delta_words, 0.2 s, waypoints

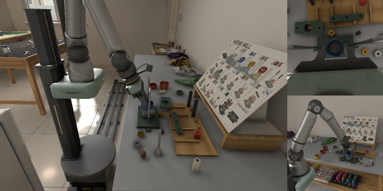R 26 361 607, 50 87 0, 0 0 -100, 57. Base. Camera 1240, 1 47 88, 100 -3 0

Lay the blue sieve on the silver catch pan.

R right 5 down 4 away 1 tipaway 0 close 10 B500500500
